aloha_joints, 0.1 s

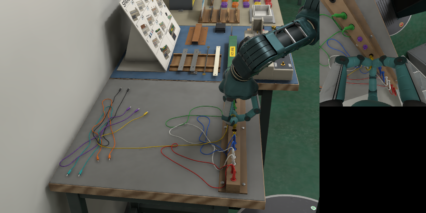R joints -48 -15 104 -38 -101 -75, 256 94 60, 0 0 -100, -49 87 0, 1, tips 0 -10 136, 5 3 135, -9 5 136. Torso joints 833. Base. Camera 289 978 677, 16 -83 -54, -99 -16 -6
[-0.831, -0.255, 1.816, -0.669, -1.763, -1.312, 0.00, 0.000, -0.010, 0.136, 0.005, 0.003, 0.135, -0.009, 0.005, 0.136, 0.833, 0.000, 0.000, 0.000]

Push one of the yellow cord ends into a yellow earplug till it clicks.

[-0.835, -0.249, 1.786, -0.665, -1.747, -1.295, 0.00, 0.000, -0.006, 0.133, 0.003, 0.002, 0.133, -0.004, 0.002, 0.133, 0.833, 0.000, 0.000, 0.000]
